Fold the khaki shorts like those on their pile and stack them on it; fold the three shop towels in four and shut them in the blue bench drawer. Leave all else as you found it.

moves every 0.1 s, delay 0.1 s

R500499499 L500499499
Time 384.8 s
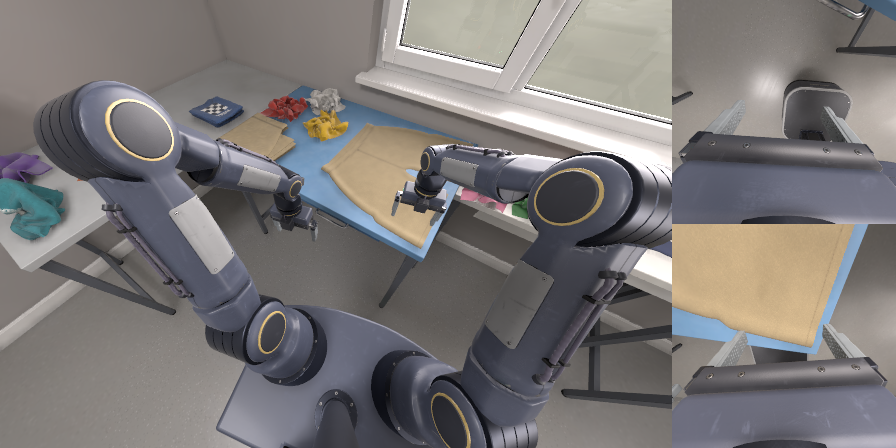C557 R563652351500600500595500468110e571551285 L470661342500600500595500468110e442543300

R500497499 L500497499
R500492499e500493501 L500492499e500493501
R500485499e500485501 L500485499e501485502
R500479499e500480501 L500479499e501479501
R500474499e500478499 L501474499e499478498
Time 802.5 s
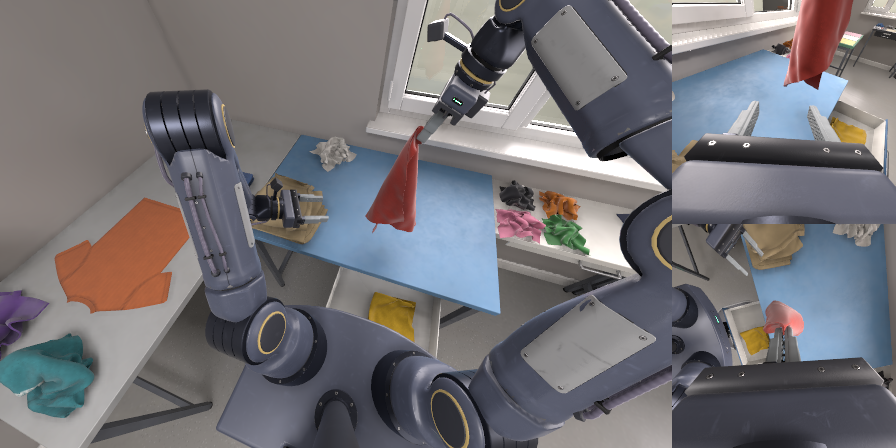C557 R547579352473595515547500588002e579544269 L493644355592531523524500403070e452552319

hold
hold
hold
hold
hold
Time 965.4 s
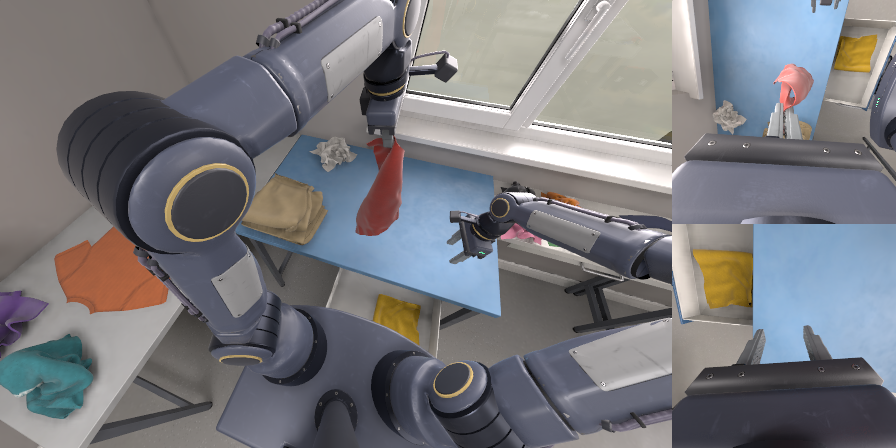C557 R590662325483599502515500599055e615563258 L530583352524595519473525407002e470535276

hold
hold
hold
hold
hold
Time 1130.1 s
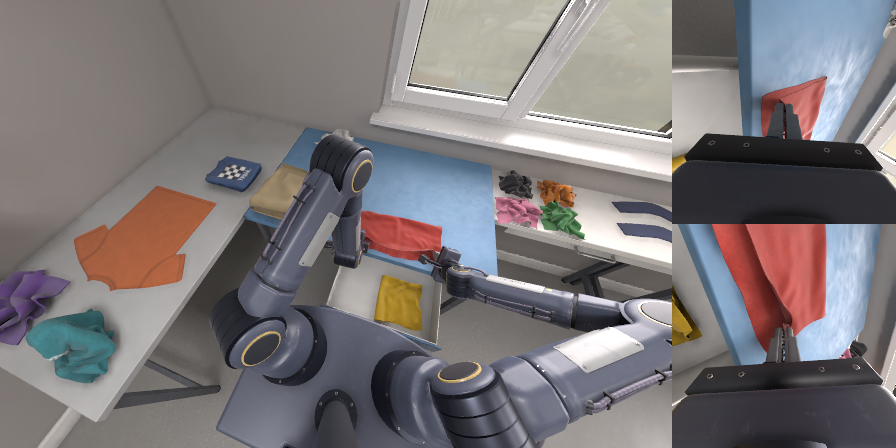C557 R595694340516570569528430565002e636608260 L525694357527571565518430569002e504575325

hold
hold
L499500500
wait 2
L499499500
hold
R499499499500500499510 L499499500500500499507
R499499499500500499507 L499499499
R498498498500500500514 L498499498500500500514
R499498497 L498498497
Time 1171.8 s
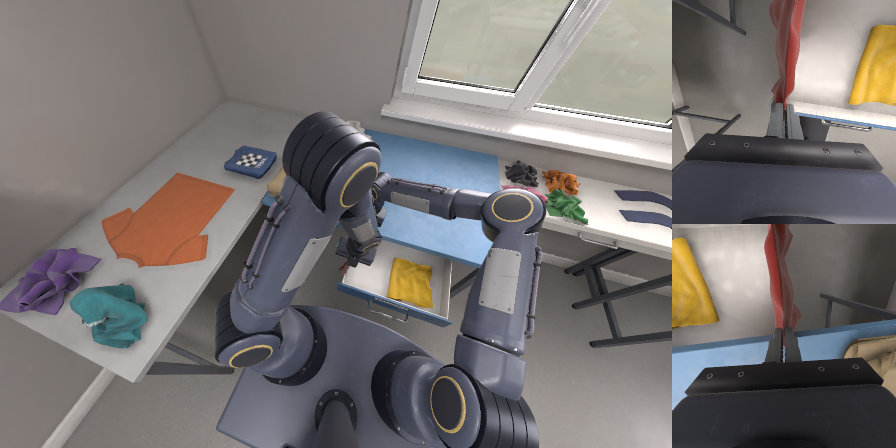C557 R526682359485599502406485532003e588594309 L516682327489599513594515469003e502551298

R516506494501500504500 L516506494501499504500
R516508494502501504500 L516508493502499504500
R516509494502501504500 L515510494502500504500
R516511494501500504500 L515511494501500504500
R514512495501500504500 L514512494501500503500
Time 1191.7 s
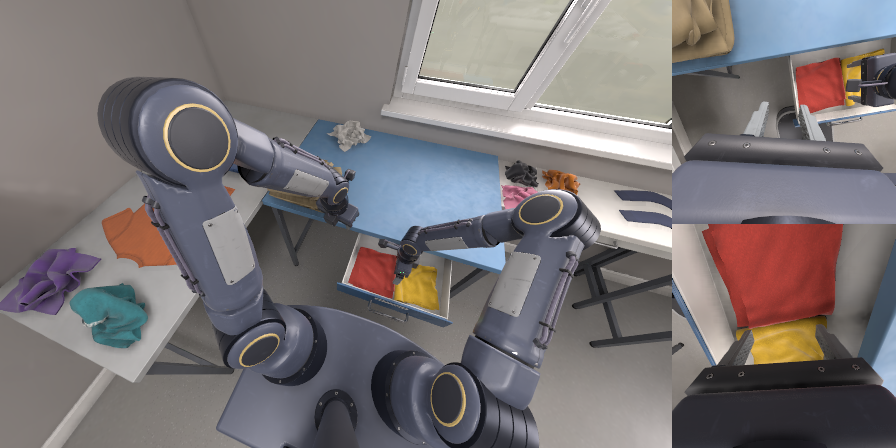C557 R559709330501600500532500595090e594587304 L507654348515597521583500444043e461539297

R482508506
R486509504
R490509503
R496510501
R499511500
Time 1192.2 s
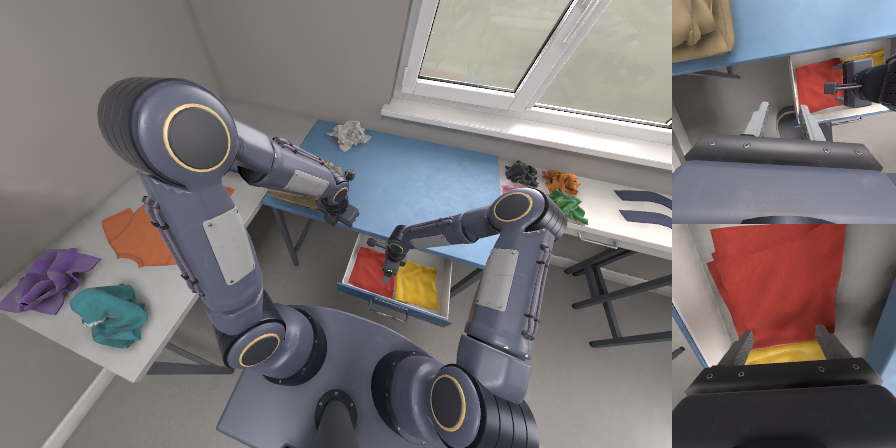C557 R551714333501600500532500595090e589592308 L507654348515597522583500444043e461539297

R500512499
R501512499
R501510499
R501507499
R503504498
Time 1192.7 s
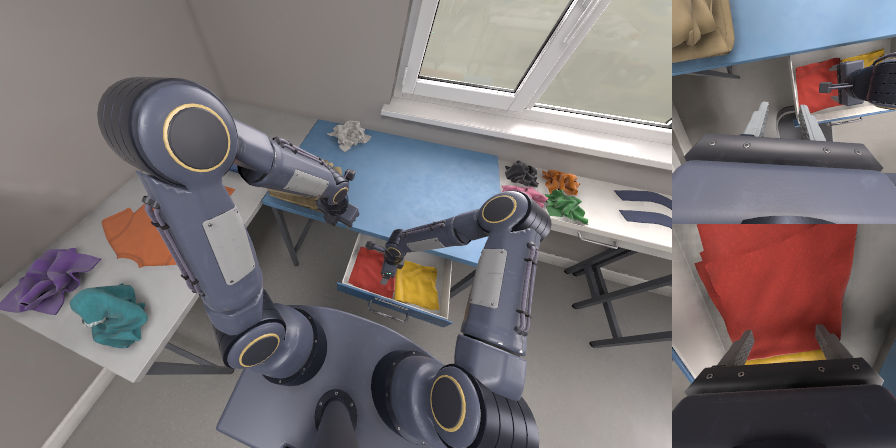C557 R552720333500600500532500595090e587596310 L507654348515597521583500444043e461539297

R504503497
R506502497
R508501496
R509500496
R508500497
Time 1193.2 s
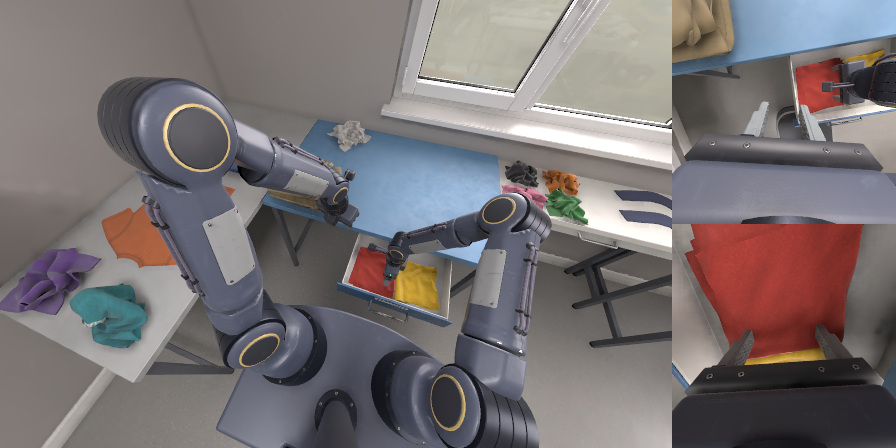C557 R555721332500600500532500595090e589596309 L507654348515597521583500444043e461539297

R508501497
R507501497
R506501497
R506501498
R506501498
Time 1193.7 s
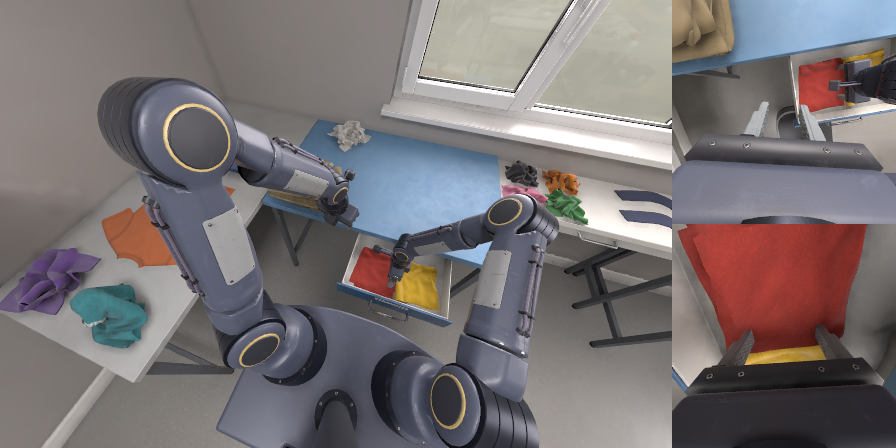C557 R559722331500600500532500595090e591596308 L507654348515597521583500444043e461539297

R505500498
R503500498
hold
hold
hold
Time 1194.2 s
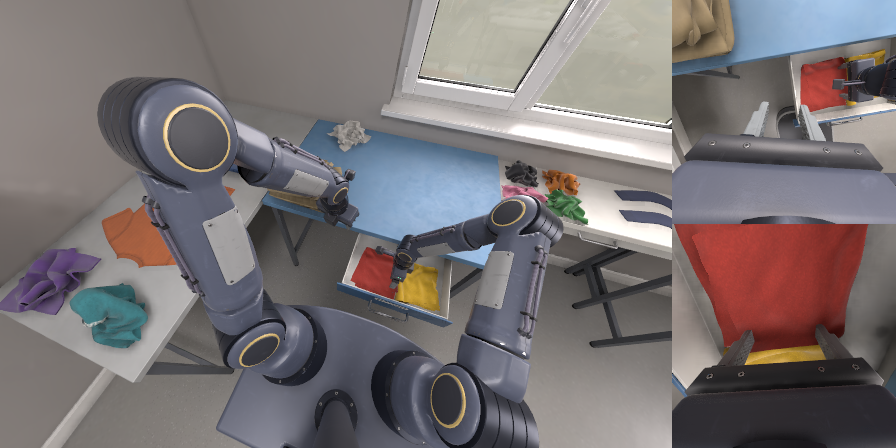C557 R560723330500600500532500595090e592596308 L507654348515597521583500444043e461539297

R499495499
R499490499
R500487499
R501487499
R501485499
R501484498500500500495
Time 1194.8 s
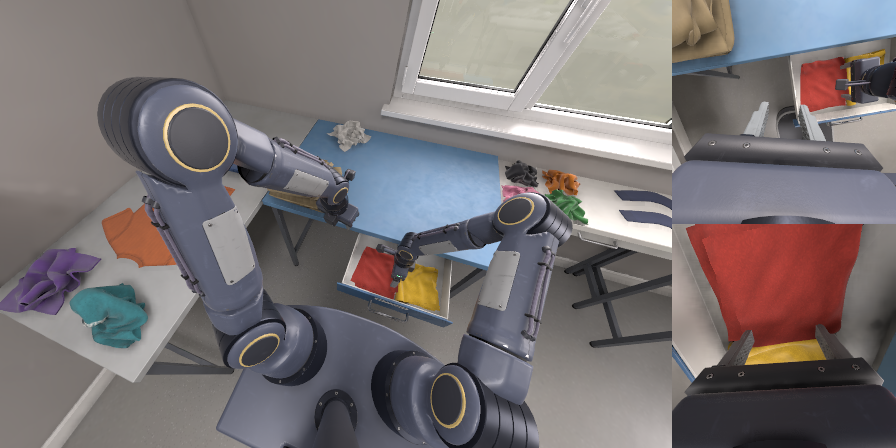C557 R561717330500600500532500595090e593591305 L507654348515597521583500444043e461539297

R504482498500500501500
R509482498500500501490e516491487
R515480497500500502500
R520478496501500503495
R524476496502500503500
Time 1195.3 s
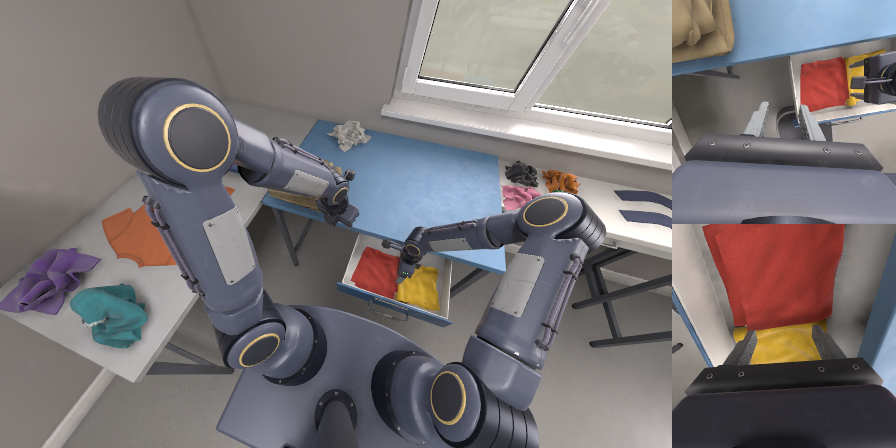C557 R566707329498600500532500595075e602584297 L507654348515597521583500444043e461539297

R525475495501500503495
R525474495501500504500
R525474496501500504496
R524473497501500504500
R522472498501500503496
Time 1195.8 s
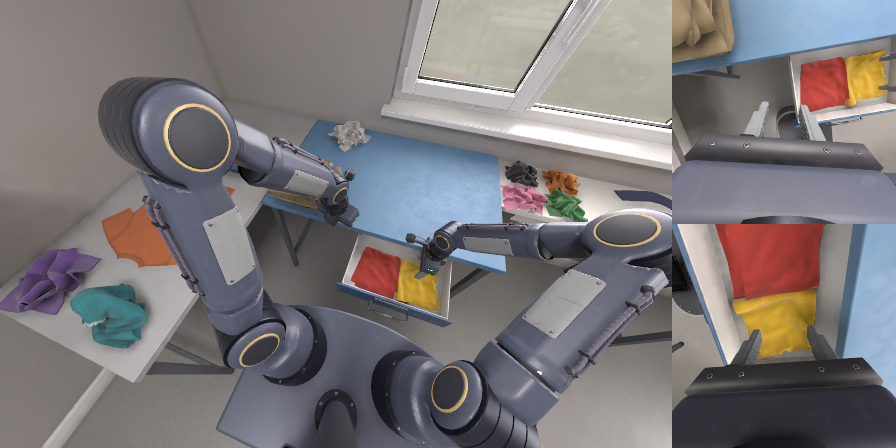C557 R579694327492600503532500595066e614576280 L507654348515597521583500444043e461539298

R522470499501500503500
R521470499501500504496
R522468500502500505500
R522468500502500505496
R522467501501500504500
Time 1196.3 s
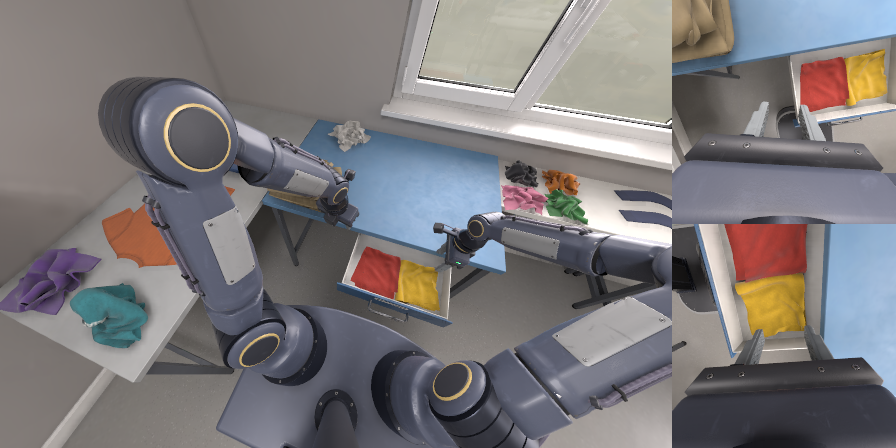C557 R591677327484599506532500595054e619570264 L507654348515597521583500444043e461539298

R522465502501500504496
R522463502502500505500
R521466502502500505500e505497480
R513479501501500503500
R504492500
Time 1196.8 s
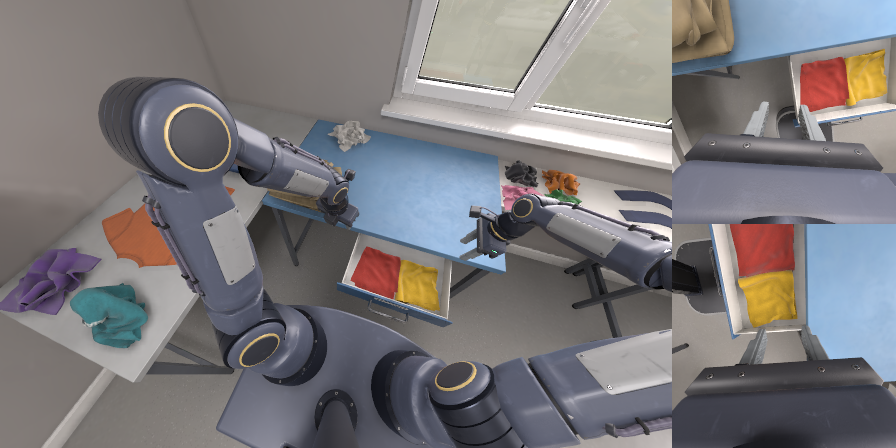C557 R603660329476597509532500595050e621567254 L507654348515597522583500444043e461539298

hold
hold
hold
hold
L508513493499499501497
L517526487498498501492
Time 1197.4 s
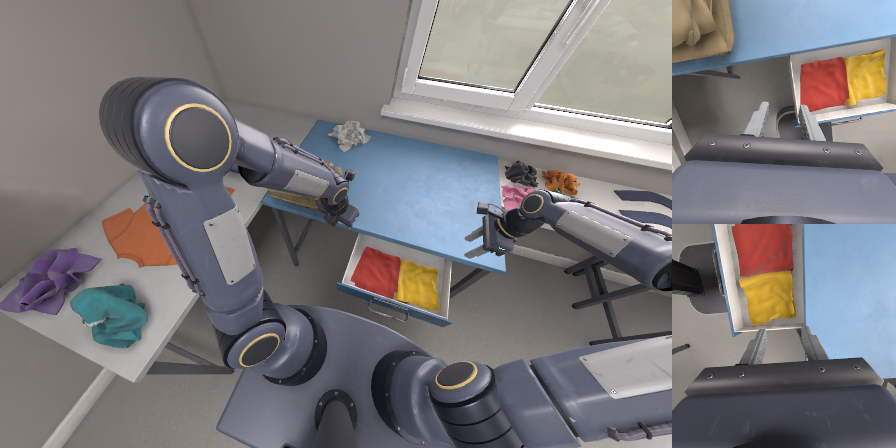C557 R603659329476597508532500595050e621567254 L507654348515597522583500444043e461539298

L522532484497498502500
L520530484497498502487
L518529485497498501500
L517529485497498501495
L517529486497498501500
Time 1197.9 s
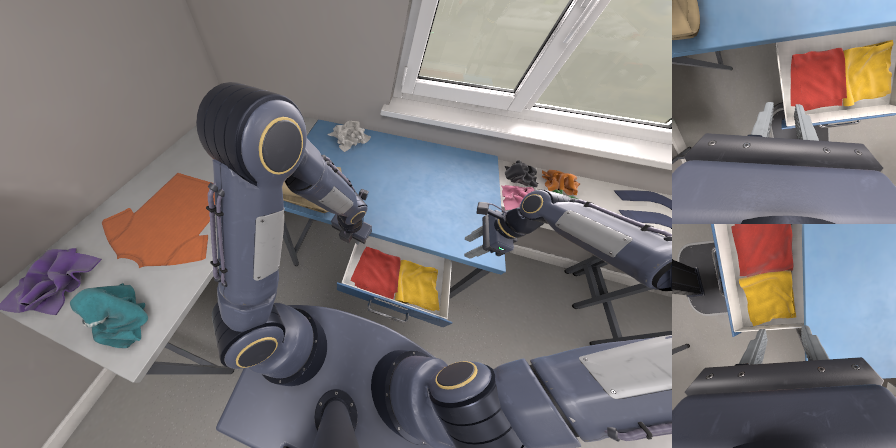C557 R603659329476597508532500595050e621567254 L517670341510598517585500448030e480545304

L515528487498498501495
L513528488498497501500
L512527489497497501500
L511529489497497501500
L509529489497496502500
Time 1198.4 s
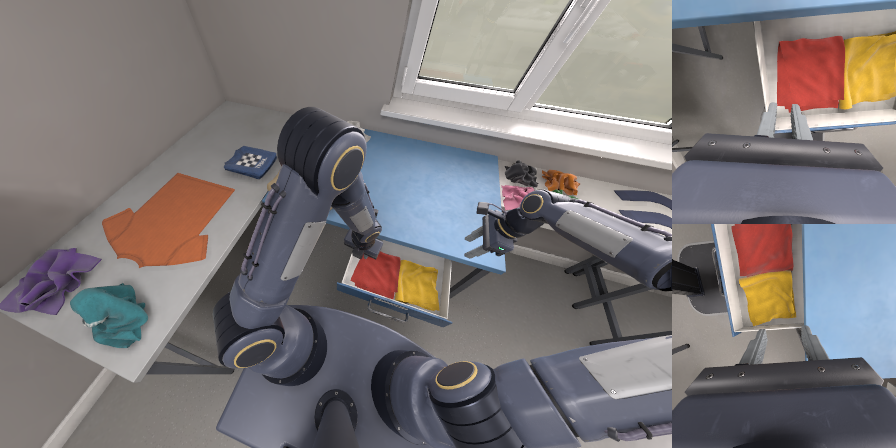C557 R603659328476597508532500595050e621567254 L525686334507599513588500452020e498555308

L509528489497495501500
L509528489497494501496
L508528490497494501500
L508528491497494501495
L506526492497495501500
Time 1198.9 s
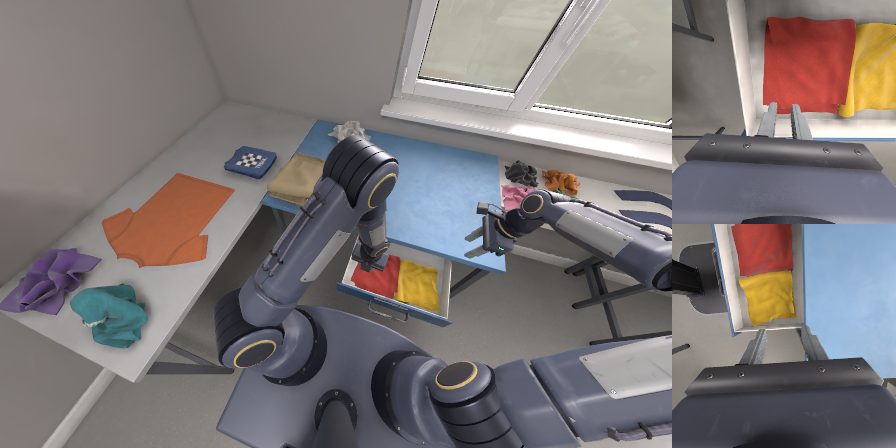C557 R603659328476597508532500595050e621567254 L530701329503600507592500460020e511567311

L505525492497495501500
L504522494498496500500
L503520495
L501518497
L500517497
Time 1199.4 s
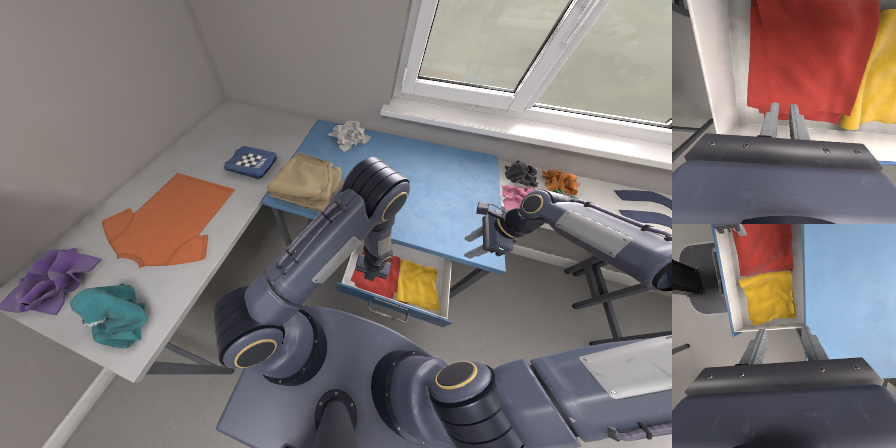C557 R603659328476597508532500595050e621567254 L533716325501600503595500468015e520581314

L500514498
L500511499
L499509499
L499507499
L499505500500499500500
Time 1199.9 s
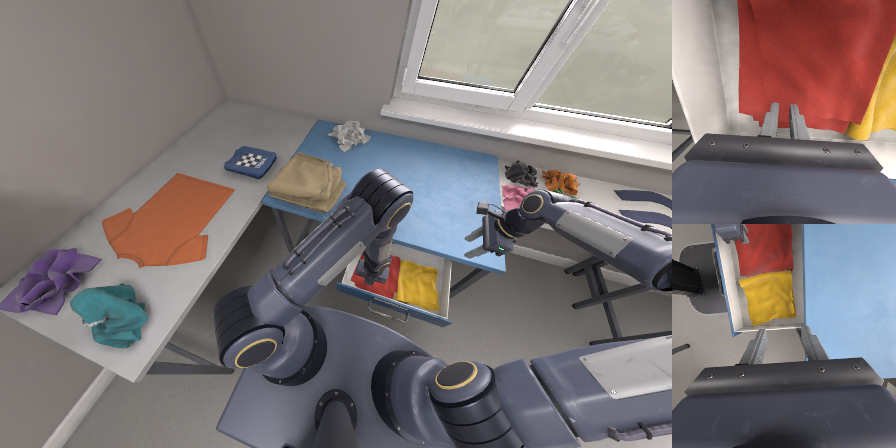C557 R603659328476597508532500595050e621567254 L534723324501600503595500467015e522587315

L498504500
hold
L499500500500500500497
hold
hold
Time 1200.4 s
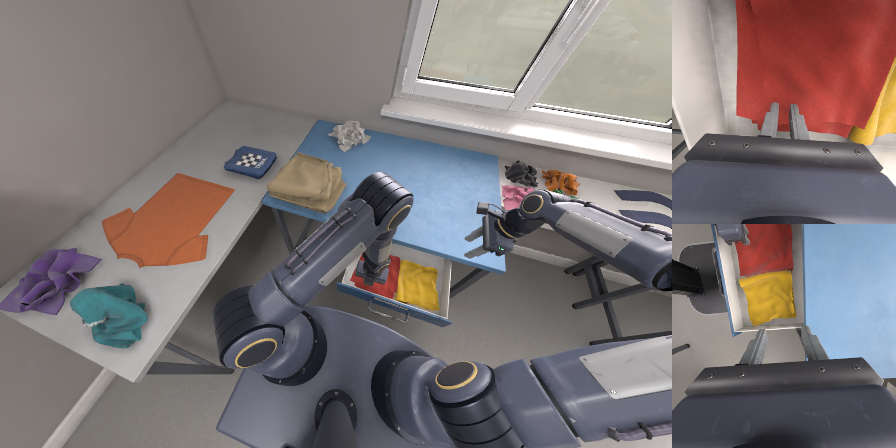C557 R603659328476597508532500595050e621567254 L534724325501600503595500468015e523588315

L499500499500500500509
hold
hold
hold
hold
hold
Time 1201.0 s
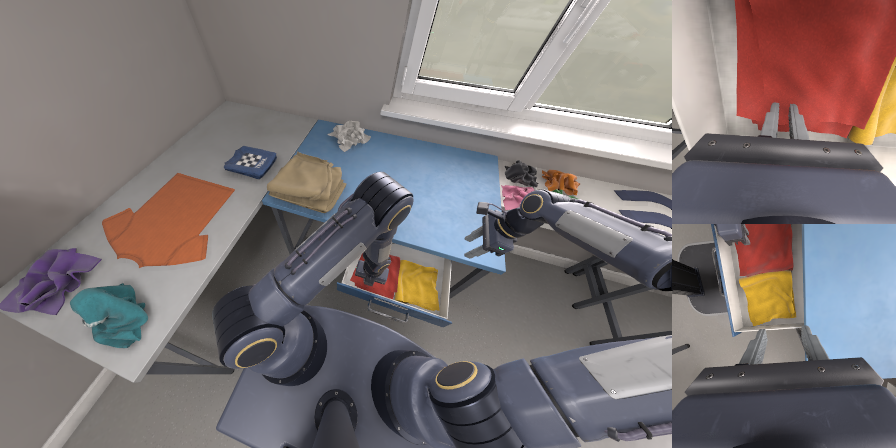C557 R603659328476597508532500595050e621567254 L534724325501600503595500468014e523588315

hold
L497499500
L494499501
L493500502
L494500501
L494500501
L494500501
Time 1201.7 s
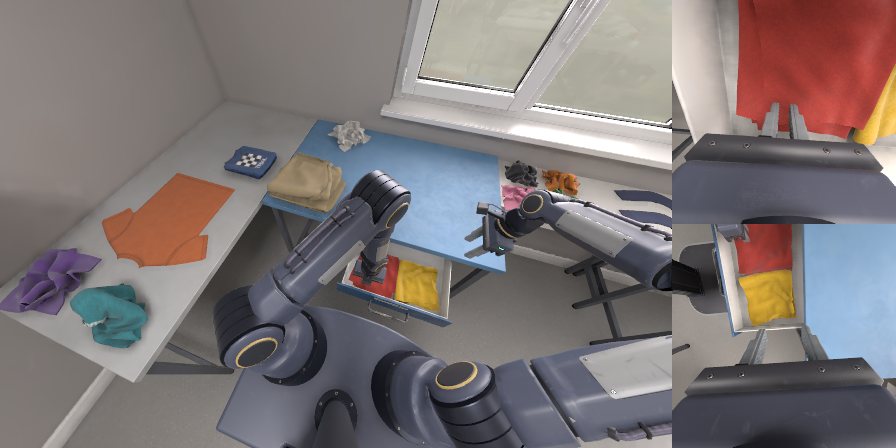C557 R603659328476597508532500595050e621567254 L531724325501600503595500468014e521588316

L494500501
L493499501
L493499501
L494500501
hold
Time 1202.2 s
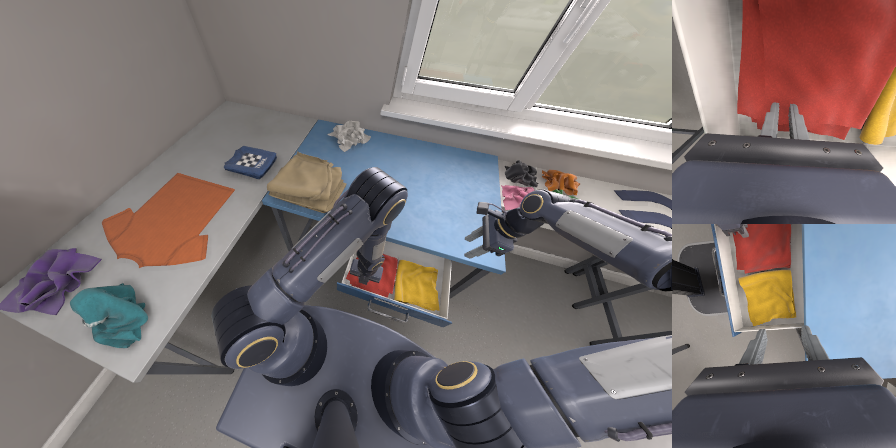C557 R603659328476597508532500595050e621567254 L528724326501600503595500468014e520588318

hold
hold
L499490500
L499480501
L499476502
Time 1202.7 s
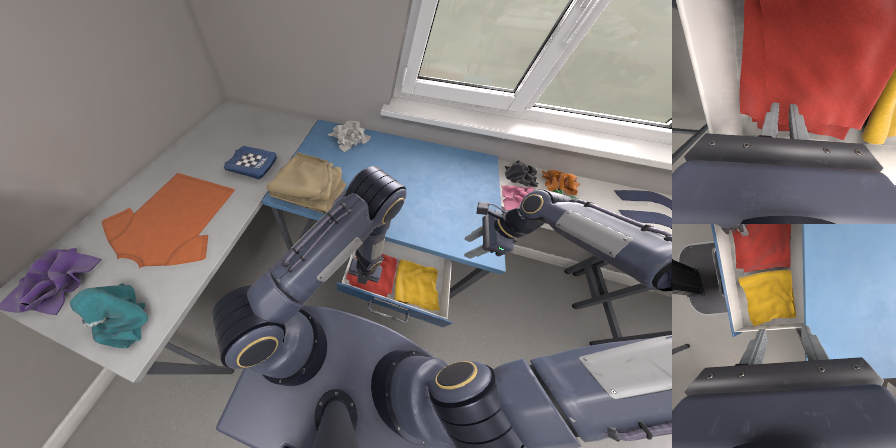C557 R603659328476597508532500595050e621567254 L528721326501600503595500468014e518584317

L499477502
L499476502
L500478501
L500486500
hold
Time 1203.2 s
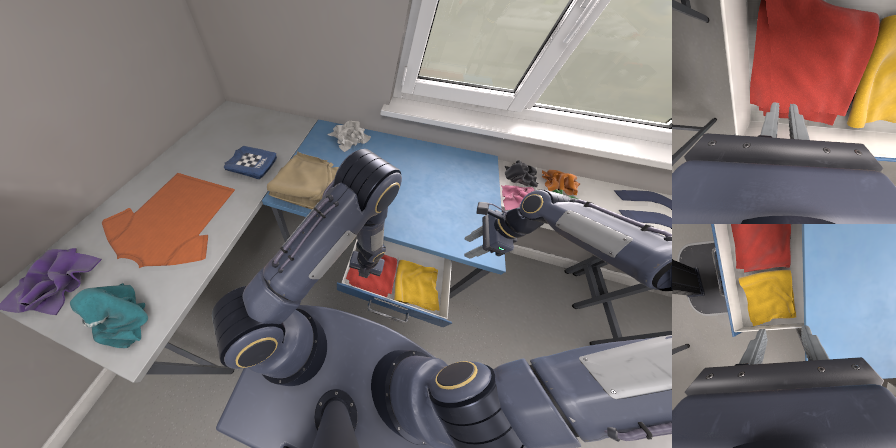C557 R603659328476597508532500595050e621567254 L528710328501600503595500468014e514574315

hold
hold
L498484503502500499505
L497468506504500498511
L496462508505500498500
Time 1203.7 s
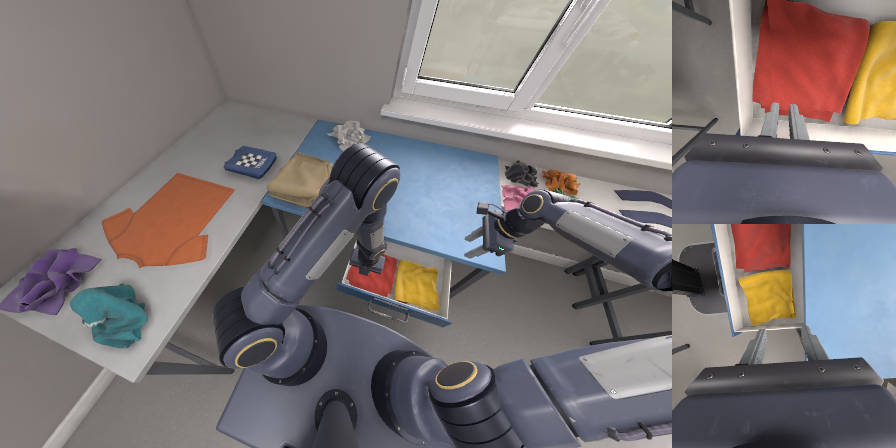C557 R603659328476597508532500595050e621567254 L528703329502600506595500468014e511568312

L495464509504500499516
L494466510504500499500
L493468511505500498503e478476489
L492468512505500498500
L490470512505500499500
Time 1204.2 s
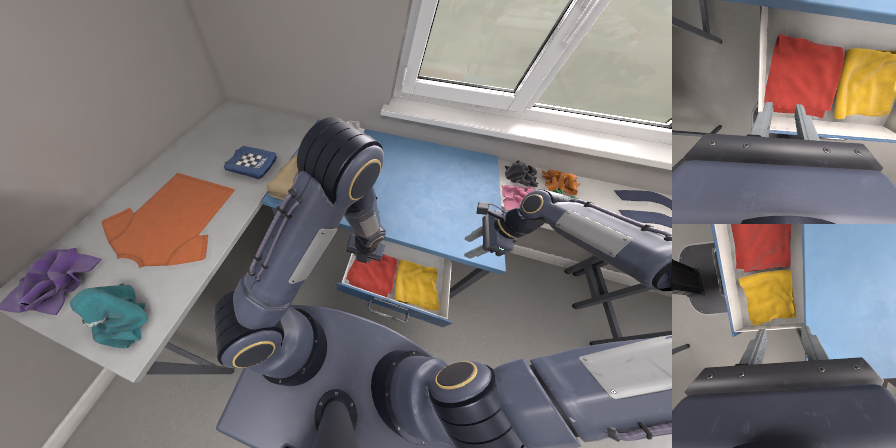C557 R603659328476597508532500595050e621567254 L525685335505599514595499468032e500554305

L489471513505500499500
L488472514505500498503
L486472515505500498500
L484474516505500499500
L482474517505500499500
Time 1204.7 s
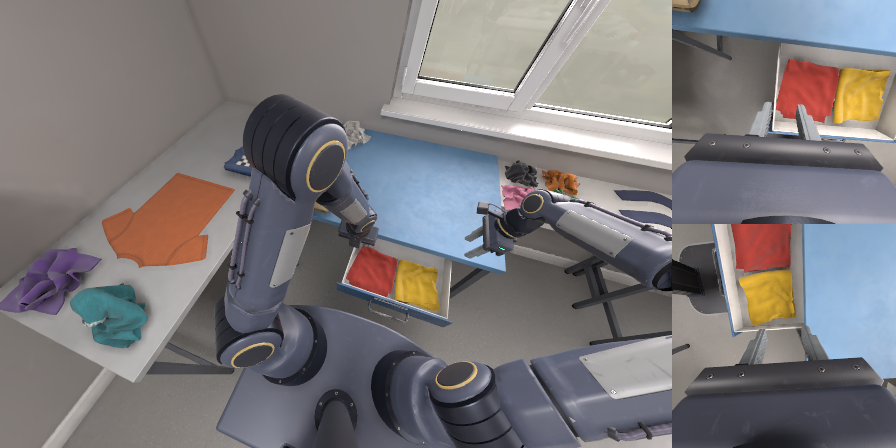C557 R603659329476597508532500595050e621567254 L518670343508597523595500468035e487545299

L481475518505500498503
L479476520506500498500
L478477520506500498500
L477478521506500498500
L477481520505500499500
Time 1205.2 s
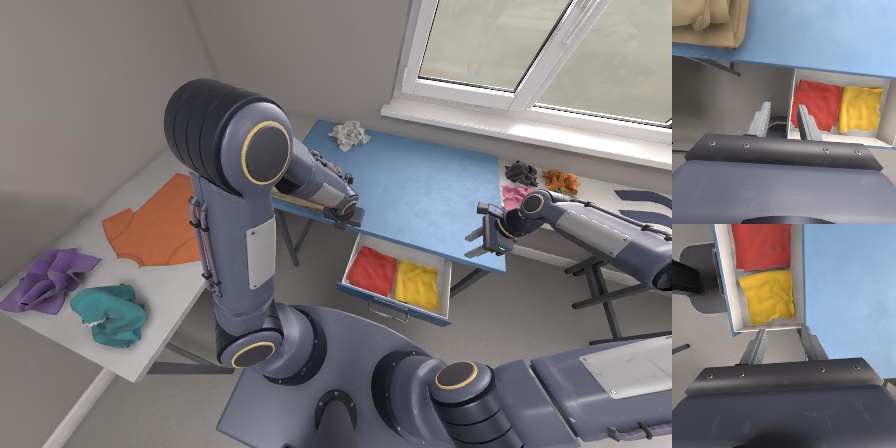C557 R603659329476597508532500595050e621567254 L508657354512594533595499468038e473540296

L485488512
L494495504501500500503
L500499500501500500500
L500500499
hold
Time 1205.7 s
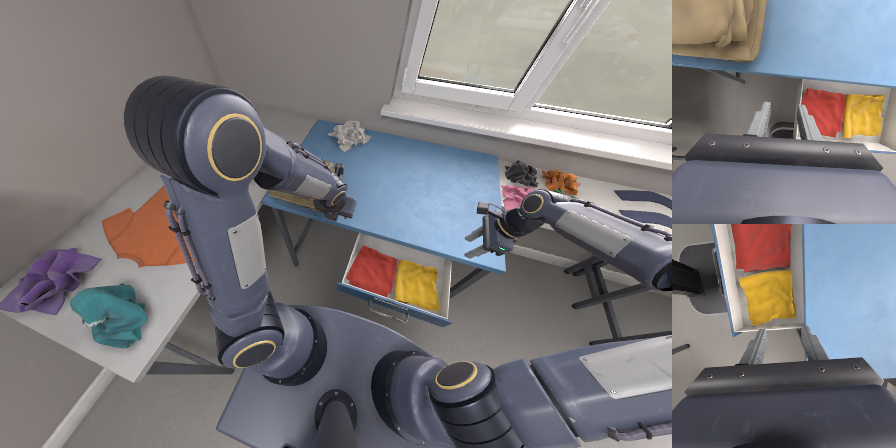C557 R603659329476597508532500595050e621567254 L504654357512593536595500467041e469539295

hold
hold
B502501502
B509503506
B519506513
B529510520
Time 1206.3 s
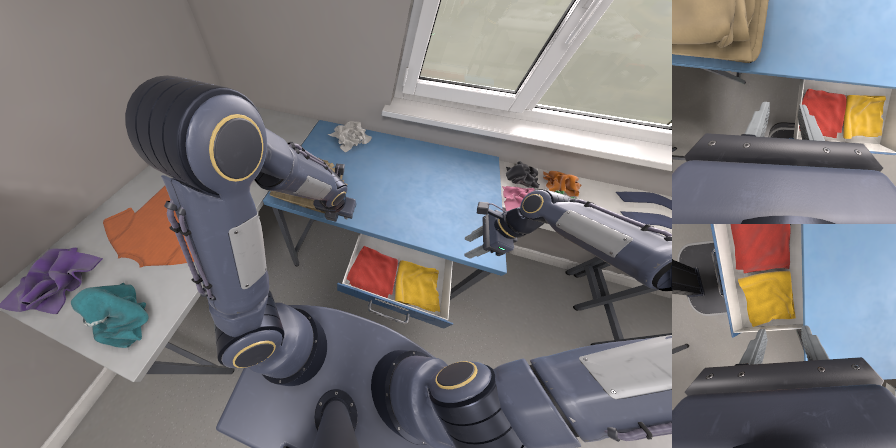C557 R603659329476597509532500595050e621567257 L504654357512593536595500468041e469539298

B537514526
B546517533
B552519537
B557521540
B561523543
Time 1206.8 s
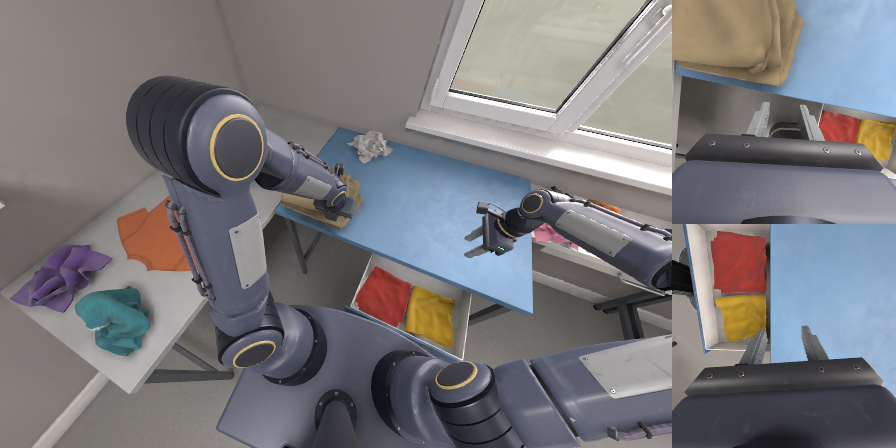C557 R603659329476597508532500595050e620567260 L504654357512593536595500468041e468539299

B563524545
B564524546
B562523544
B561523543
B556522540
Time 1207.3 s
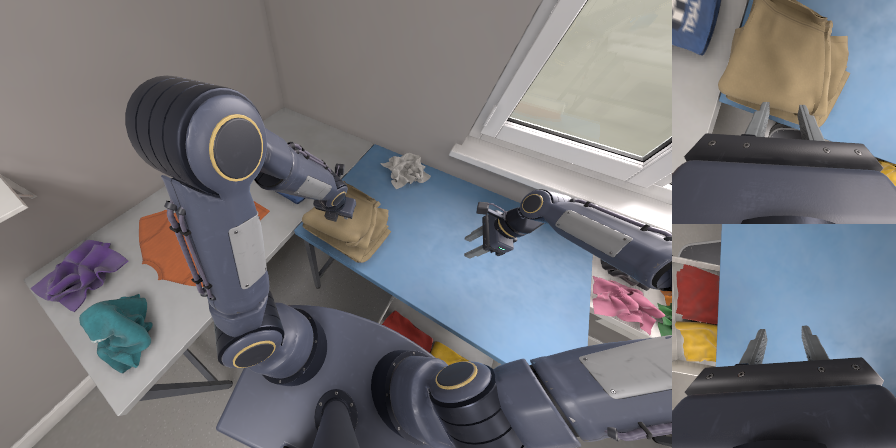C557 R603659328476597508532500595050e620567259 L504654357512593536595500468041e468539298

B550519535
B543516531
B534512525
B525509518
B516505510
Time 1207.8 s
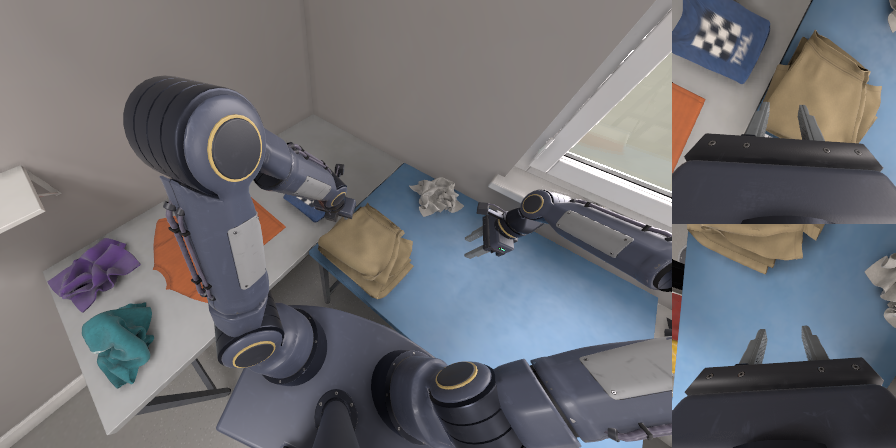C557 R603659328476597508532500595050e621567254 L504654356512593535595500468041e469539295

hold
hold
hold
hold
hold
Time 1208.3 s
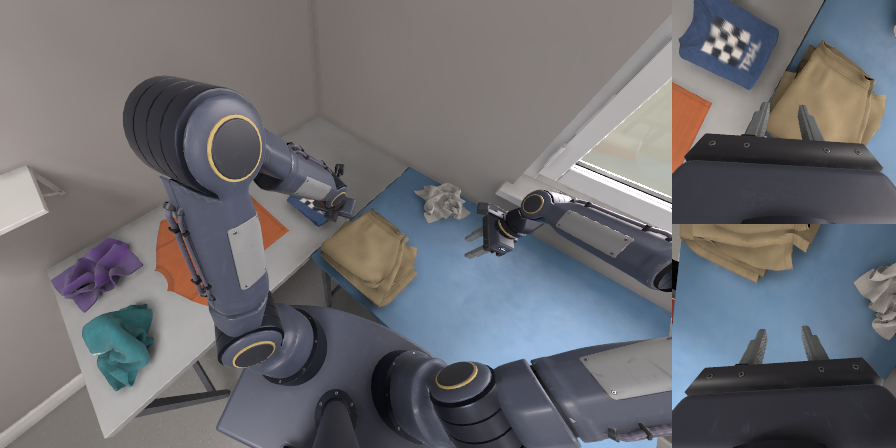C557 R603659328476597508532500595050e621567254 L504654357512593536595500468041e469539295

hold
hold
R497505512500502498497
R495511526499505497500
R494514532498505497500
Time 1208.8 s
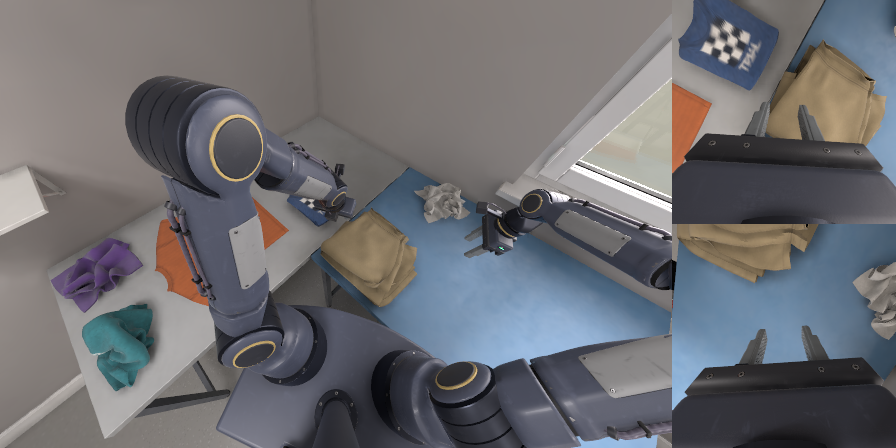C557 R602661332477597508534500594050e621570260 L504654357512593536595500468041e469539295

R495513531499505497497
R495512528500505496500
R495512527499505496500
R496513527499504497500
R496513526499504497496
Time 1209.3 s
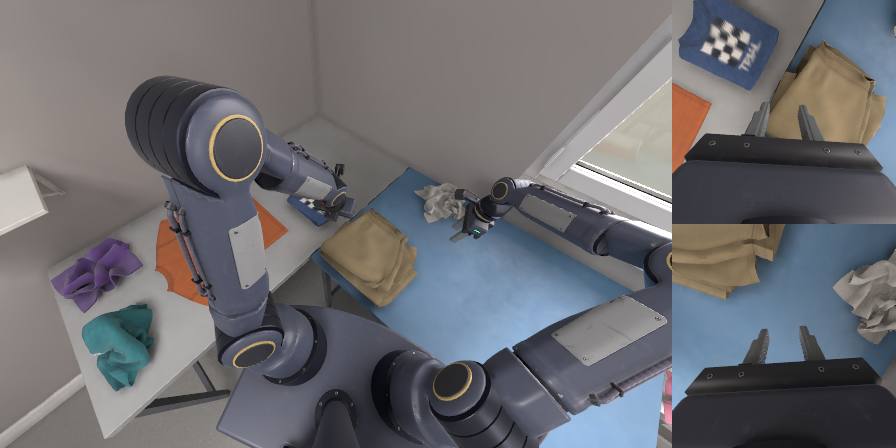C557 R600668348484598507543500590043e618577276 L504654357512593536595500468041e469539295

R497512523499503497500
R496512522499502497500
R497513521499502497500
R498513520
R498512519499501498500
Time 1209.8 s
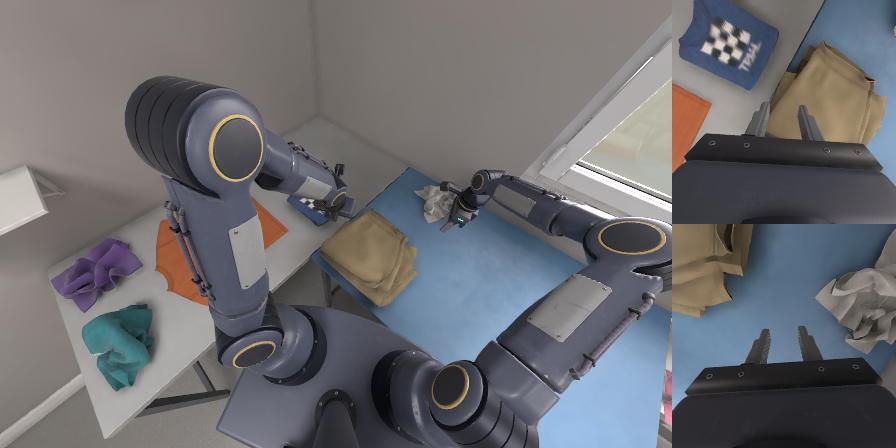C557 R599675360488599506547501588039e614584286 L504654357512593536595500468041e469539295

R498512518499501497497
R498512518499501497500
R499512518499501498500
R499513517498501498500
R498513516
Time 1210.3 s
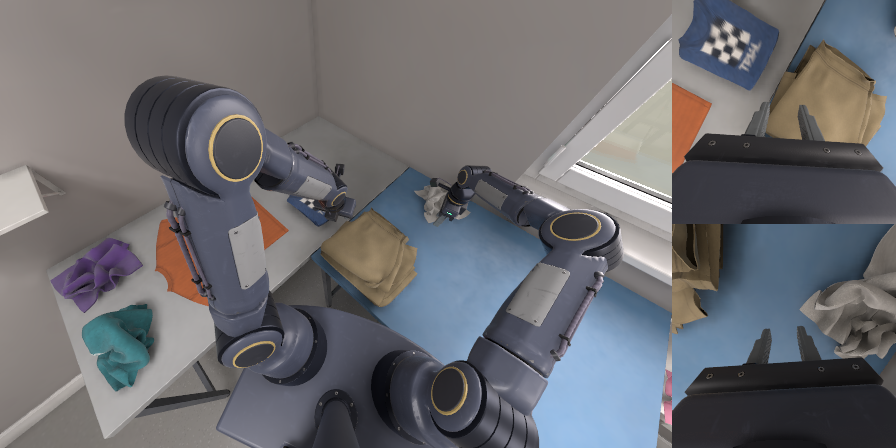C557 R598683371492600503549501587036e606595299 L504654357512593536595500468041e469539294

R499512515499501499500
R500512514498501498500
R500512512498500498500
R499511511
R500506506499500499500
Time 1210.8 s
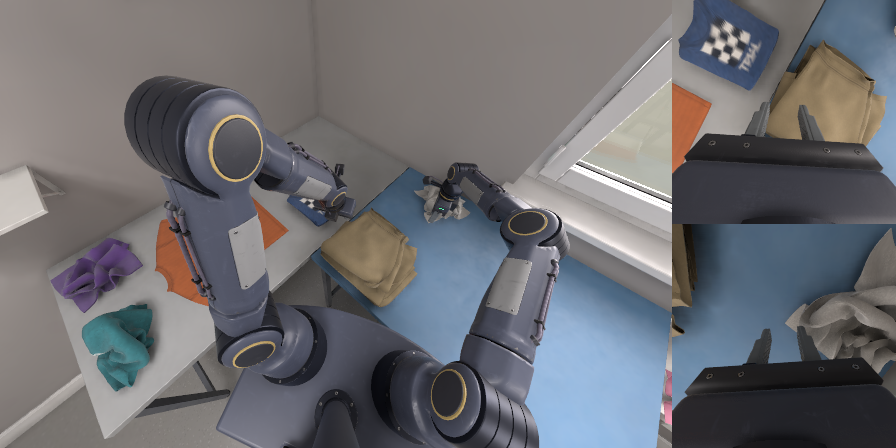C557 R598689379495600499549503587036e600604305 L504654357512593536595500468041e469539294

hold
hold
R500499499
R500500500501500500500
R501506501503499497500
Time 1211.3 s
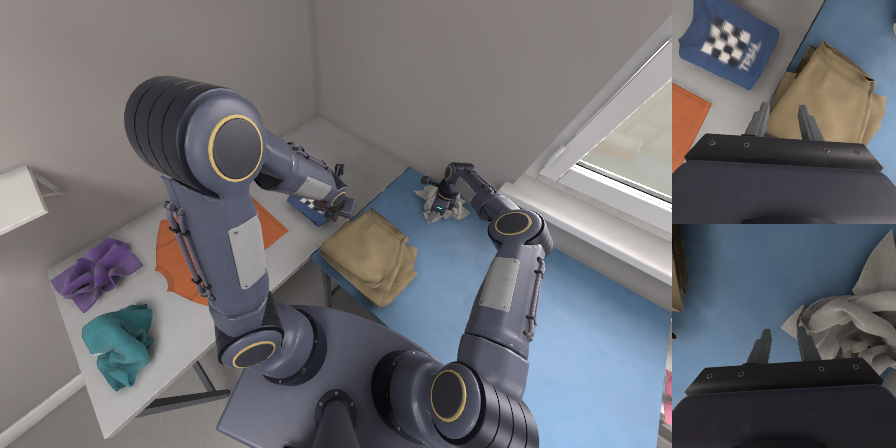C557 R598691380496600498549504587036e598607307 L504654357512593536595500468041e469539294

R503512502504497495500
R503513502504497495500
R502512501503498496500
R500508501502499498500
R499508499
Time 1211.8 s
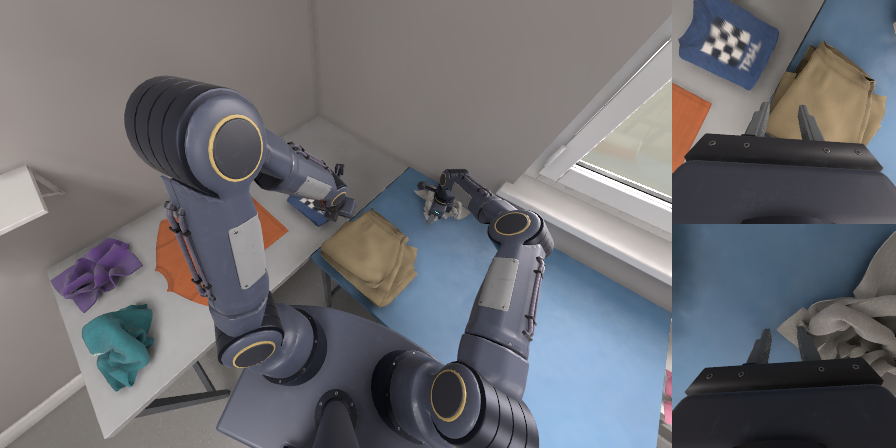C557 R600697382503600505546495589037e598607307 L504654357512593536595500468041e469539295

R500506499
R500502499
hold
R500501498
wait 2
R500501499500500500495
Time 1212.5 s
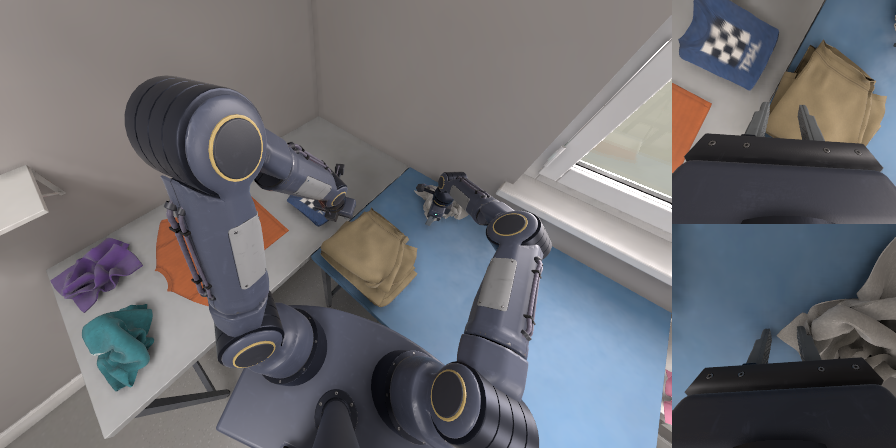C557 R600699382503600505546495589036e598608307 L504654357512593536595500468041e469539295

R500501499500500500492
hold
R500501499501500499496
R500501499
R500501499500500500496
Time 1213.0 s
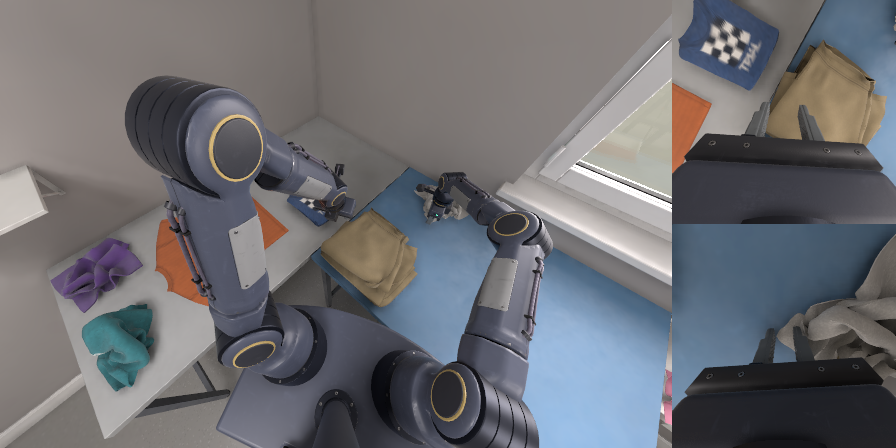C557 R600699382503600506546493589025e598608307 L504654357512593536595500468041e469539295

R500501499500500500500
R500501500501500500497
R500501500501500499500
R500501499501500499497e503504499
Re502503499
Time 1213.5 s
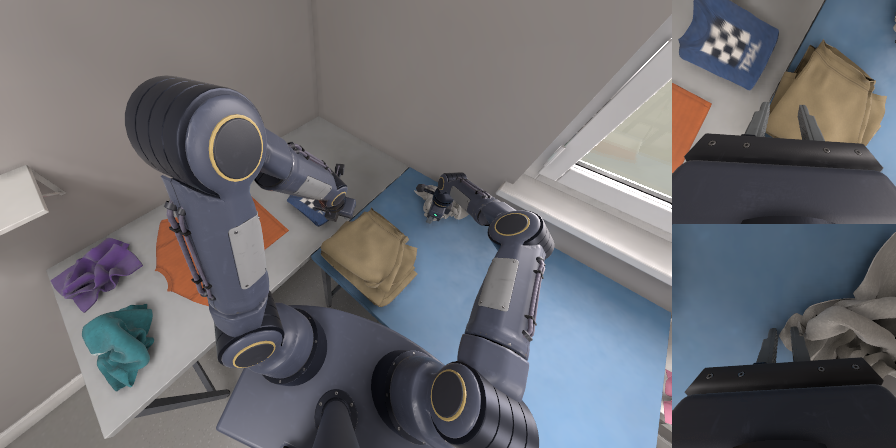C557 R600699383504600508546491589015e599608307 L504654357512593536595500468041e469539295

R500501499501500500497
R500501499501500499492
hold
R499501499500500500510
hold
hold
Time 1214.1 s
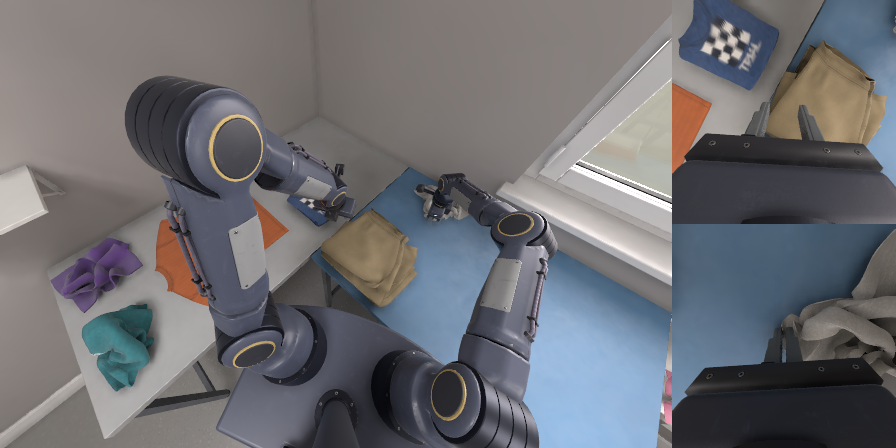C557 R600699383505599509546490588005e599607306 L504654357512593536595500468041e469539295

hold
hold
hold
R499501499499500500493
R499501499499500500493
R499501498500500500493
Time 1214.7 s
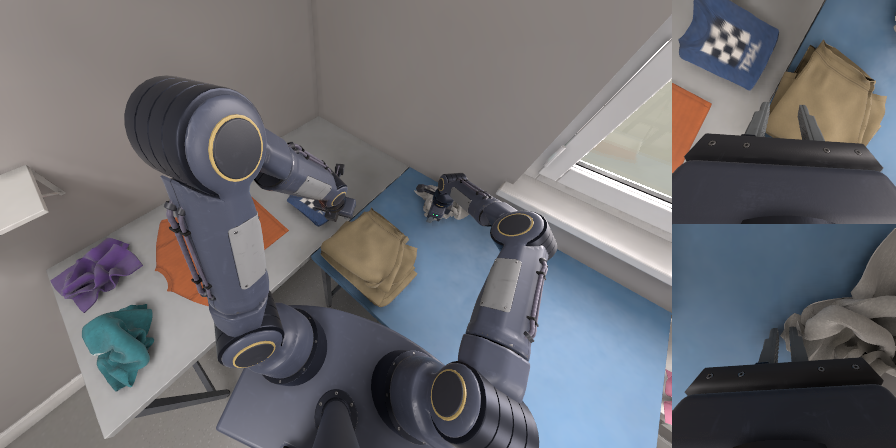C557 R600699383505600508546490588015e599608307 L504654357512593536595500468041e469539295

hold
R499501499500500500495
R499501499
hold
hold
hold
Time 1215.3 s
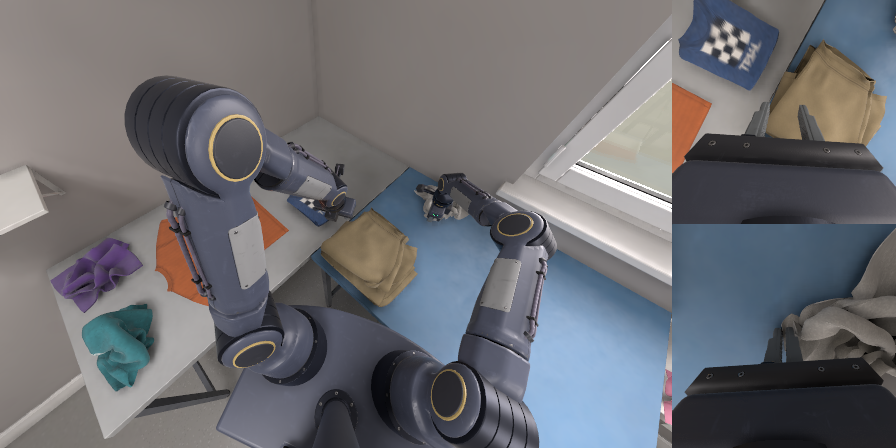C557 R600699383505599509546490588002e599607306 L504654357512593536595500468041e469539295

hold
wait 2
R498496496497499502500
R498490494494498503500
R499487493494498503500
R498488492495498502500
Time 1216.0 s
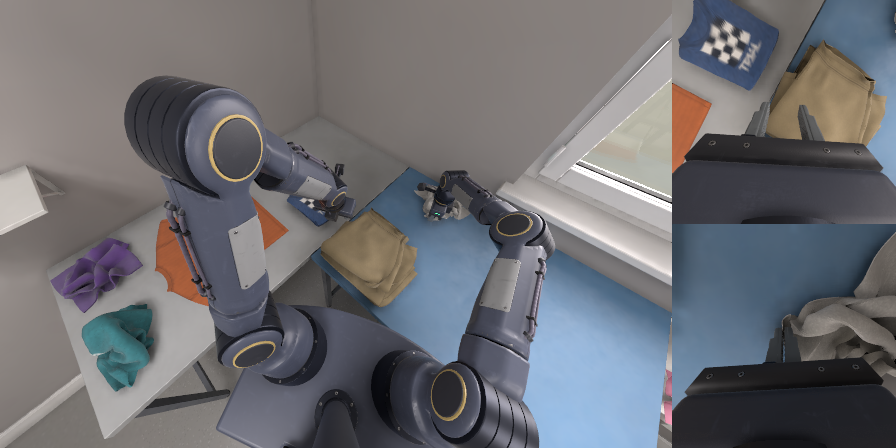C557 R600696381501600503544497590002e599607307 L504654357512593536595500468041e469539294

R499491489498498501500
R500494487500498501500
R502495484502497501500
R503496482502497500500
R504496480503497500500
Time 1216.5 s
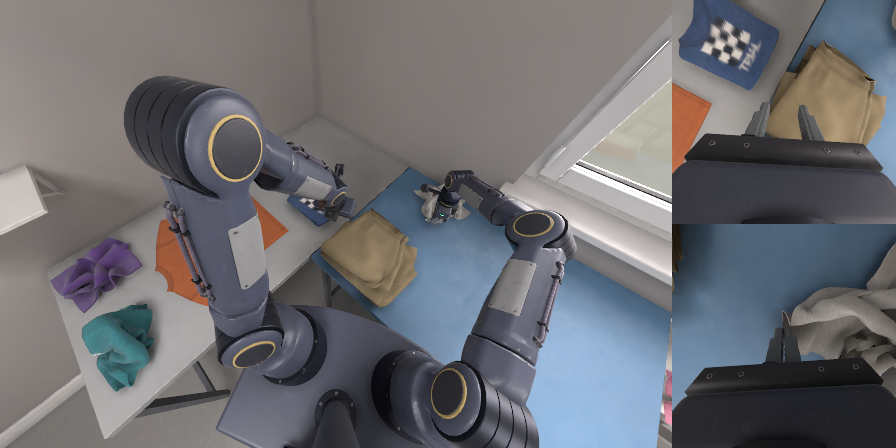C557 R600693375500600503540498591002e603602303 L504654357512593536595500468041e469539294

R504497478504497501500
R504497477504497501500
R504497475504497500500
R505497475504497500500e517486477
R504498475504497501500
